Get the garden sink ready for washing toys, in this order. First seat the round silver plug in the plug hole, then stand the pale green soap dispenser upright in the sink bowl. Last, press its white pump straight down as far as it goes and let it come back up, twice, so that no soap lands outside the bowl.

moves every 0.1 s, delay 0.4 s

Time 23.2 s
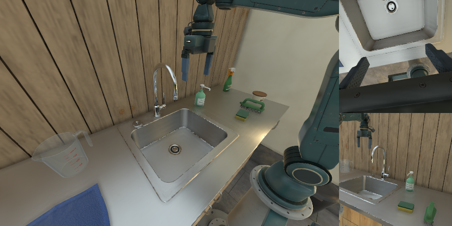C535 R523536361500600500579500561110

hold
R493505496501498501500
R481512491502495502500
R469519487502492503500
R462525487503491504500
R458530489503491505493
R456533494504492505500
R456535500504494506486
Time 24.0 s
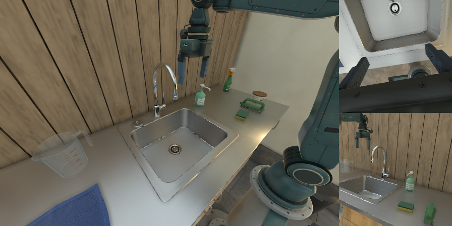C535 R519538359499600501577500564110

R457537506504496506500
R460537513504498506490
R463537519504499505500
R465536524504501505491
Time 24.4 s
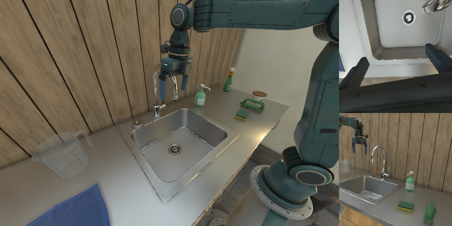C535 R502551355492600505568502573110

R467537528504502505500
R468536530504502505490
R469536530505502505500
R469536530505502505491
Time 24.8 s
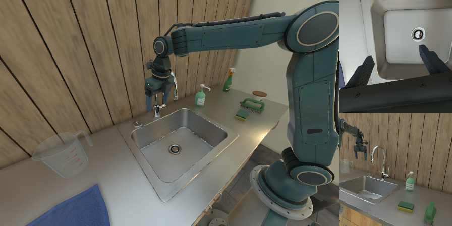C535 R483569361483598511565502576079

R469537531505502505500
R469536530505501504490
R469536530505501504500
R472532527504501504495
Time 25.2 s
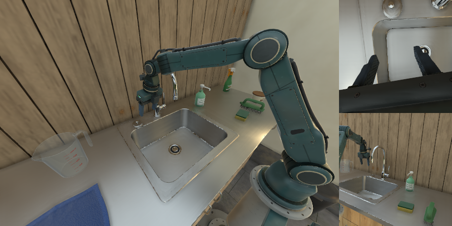C535 R470583372478596517566502575069

R479525522504501503500
R486517515503501502500
hold
hold
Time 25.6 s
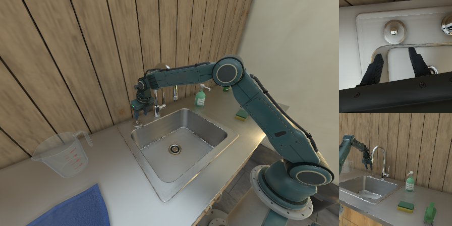C535 R455601386472593525568501573045

R500499500
hold
hold
R495512504500500500491
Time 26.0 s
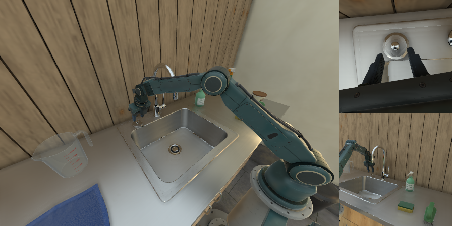C535 R450606391470591528569500573045

R491524508500500500490
R491527509
R492520507
R495512503
hold
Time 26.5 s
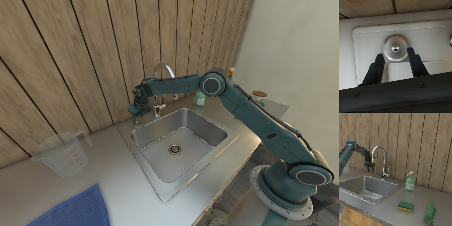C535 R449610392470591528569500573045

R500499500
R500500500500500500465
R500500500
hold
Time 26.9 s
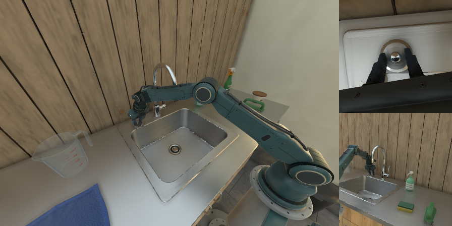C535 R446617394470591528569500573035

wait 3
R504488496
R510478491
R518479482500499500500
R526488473500498500500
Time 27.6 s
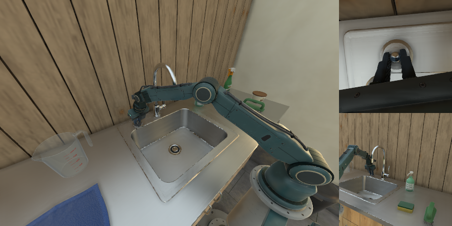C535 R446617394470591528569500573019

R533495469500497500500
R538503470
R541513475499498499500
R542521480500497499500
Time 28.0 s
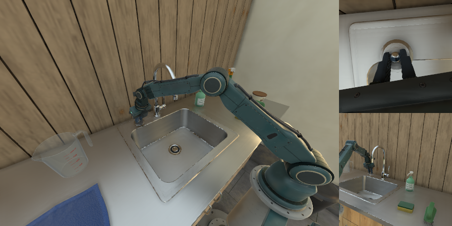C535 R452610389470591528568500574019

R541528488
R538533496500499500500
R537538502
R535540504
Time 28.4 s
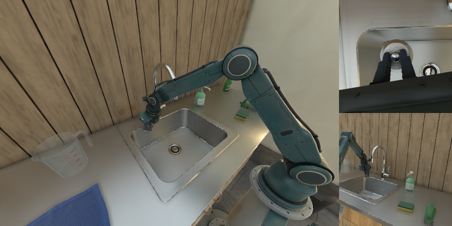C535 R468613377469591527565500576019

R533540505
R533539506
R533540506
R532539506
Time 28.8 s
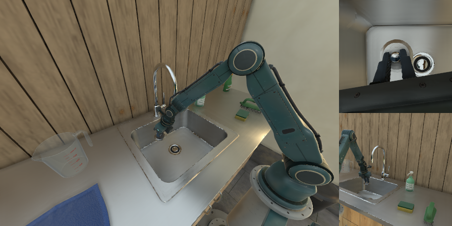C535 R485628375468591526564500577019

R528534505
R521525503500501500500
R513515502
hold
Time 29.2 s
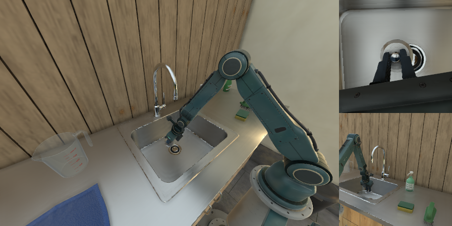C535 R499645378468591526564500577019

hold
R500500500
hold
R500506500
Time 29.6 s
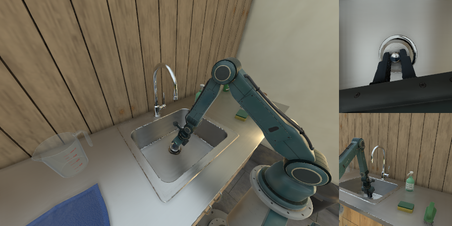C535 R507654379468591527565500576019

R500514500
R500516501
R500513501
R500510500
R500509500
R500511499
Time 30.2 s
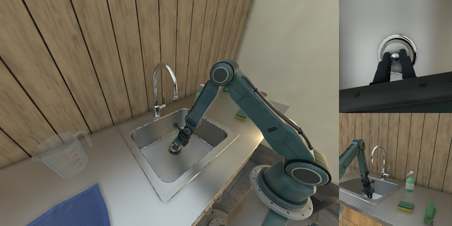C535 R507656379469591526565500576019

R500512499
hold
R500513499
hold
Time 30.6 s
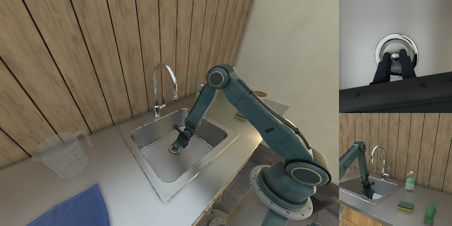C535 R507660380468591527565500576019

hold
R500506500499500499500
R500500500
R500499500500500500500
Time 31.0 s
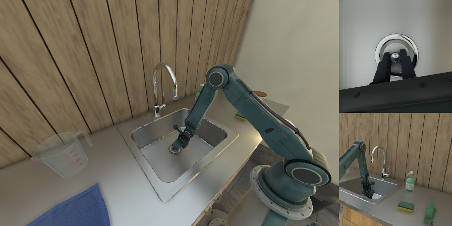C535 R506660380468591528565500576019

hold
hold
hold
hold
R500499500500500500521
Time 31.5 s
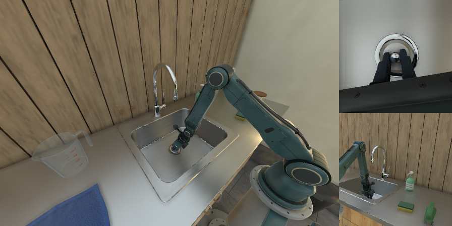C535 R507660380468591527565500576019

hold
hold
hold
hold
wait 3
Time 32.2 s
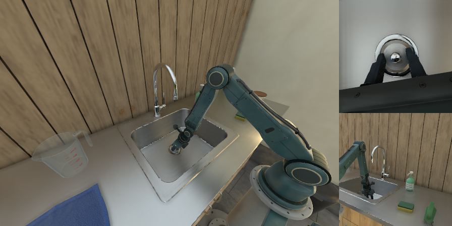C535 R506660380468591527565500576040

R503487500
R506473502499501499500
R511463510499504499500
R515459520499506499500
R518458526500507500500
R519458529500508500500
R519459529500509500500
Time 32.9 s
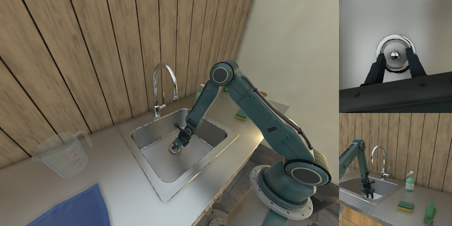C535 R508654380468591527565500576040

R518459530500509500500
R519459529500508500500
R519459529500507500500
R518459529500507500500
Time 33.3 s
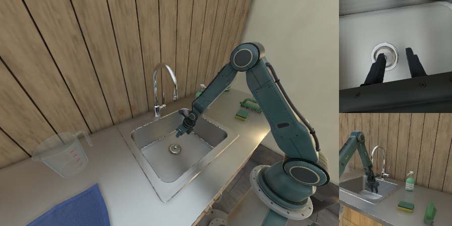C535 R515637390472591529572500569040

R518460529500507499500
R519459530500508499500
R519459530500508500500
R518460529500507500500
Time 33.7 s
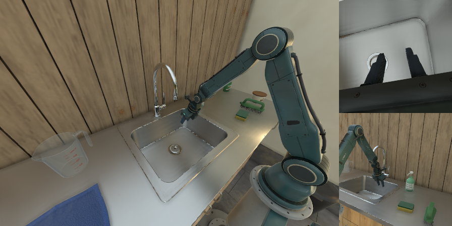C535 R523619403475591533580501560040

R519458529501506500500
R519459529501506500500
R518459529500507500500
R518460528500506500500
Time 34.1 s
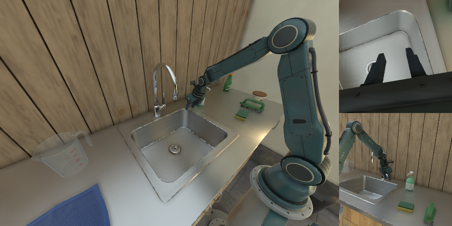C535 R531601415479592535586500550040

R519460529500506500503
R520461531499506499500
R521467531498506499516
R523481532495507498500
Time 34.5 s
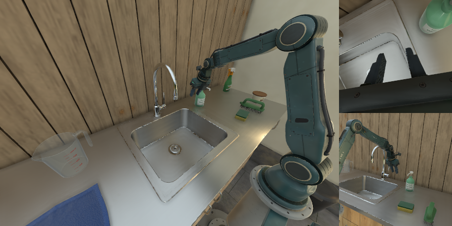C535 R539583428483591537591500542040

R524497532492507497510
R522508529491506497500
R518514522492504498500
R511513513494503498500
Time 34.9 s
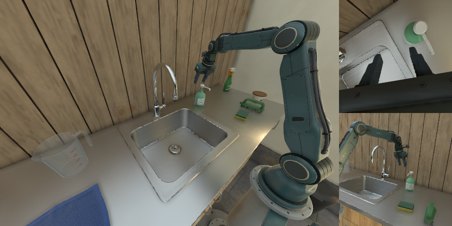C535 R548566441487592537594500534056

R504506505
R500501501
hold
R500500500500500500494
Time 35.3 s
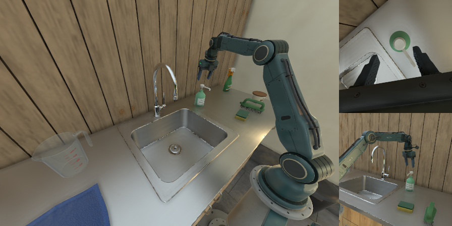C535 R557568452493596526597500525066

R500505501
R499514503
R498521505500500500494
R498524506
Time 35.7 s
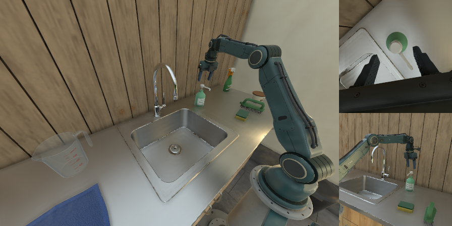C535 R558570454494597523597500524066

R499522505
R499518504
R499512503
R500507502
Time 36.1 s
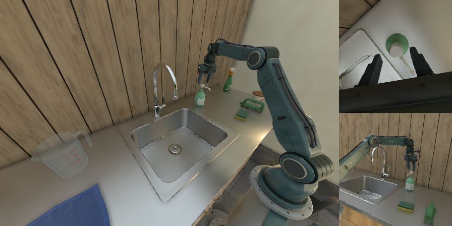C535 R558576455494597523597500524054

hold
R500500500
R500500500500500500494
hold
